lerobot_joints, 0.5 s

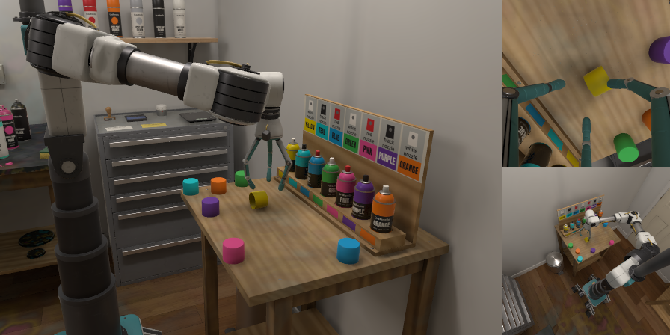R joints 75 40 -88 110 76 -87 -49, 539 -131 923, 0 0 -100, -49 87 0, 80, tips 0 -46 200, 40 23 199, -40 23 199. Torso joints 440. Base. Camera 50 -1131 1364, 38 87 -33, 92 -40 1
{"j1.pos": 74.8, "j2.pos": 40.4, "j3.pos": -88.2, "j4.pos": 110.3, "j5.pos": 76.0, "j6.pos": -86.6, "j7.pos": -49.0, "grip.pos": 45, "thumb_x.pos": 0.0, "thumb_y.pos": -46.1, "thumb_z.pos": 199.6, "index_x.pos": 40.0, "index_y.pos": 22.9, "index_z.pos": 199.4, "middle_x.pos": -39.9, "middle_y.pos": 23.4, "middle_z.pos": 199.3, "t1.pos": 440.5, "forward.pos": 0.0, "left.pos": 0.0, "turn_left.pos": 0.0}

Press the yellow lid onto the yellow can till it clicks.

{"j1.pos": 73.4, "j2.pos": 41.4, "j3.pos": -89.2, "j4.pos": 112.4, "j5.pos": 74.1, "j6.pos": -85.4, "j7.pos": -47.5, "grip.pos": 46, "thumb_x.pos": 0.0, "thumb_y.pos": -46.3, "thumb_z.pos": 199.6, "index_x.pos": 39.7, "index_y.pos": 22.7, "index_z.pos": 199.4, "middle_x.pos": -40.3, "middle_y.pos": 23.5, "middle_z.pos": 199.3, "t1.pos": 441.0, "forward.pos": 0.1, "left.pos": 0.0, "turn_left.pos": 0.0}
